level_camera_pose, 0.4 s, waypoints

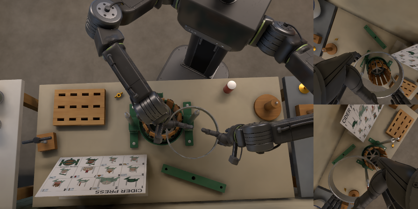R 76 873 109, 83 54 -17, -53 84 11, 81, tips 13 -31 89, 18 110 90, 3 111 90, -10 111 88, -26 106 69. L 167 873 85, -80 54 28, -51 -84 17, 81, tips 13 31 89, 18 -109 90, 4 -110 91, -10 -111 88, -26 -106 69. Base. Camera 2048, 0 98 21, 100 0 0
R519718277583554483447584511081t500500500i500500500m500500500r500500500l500500500 L542718271420554528449416517081t500500500i500500500m500500500r500500500l500500500 B500500500

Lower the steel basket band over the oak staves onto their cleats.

R521718277585550483451586510081i499488508m502478508 L540718272418550529453413516081i499515509m502518507 B499506485
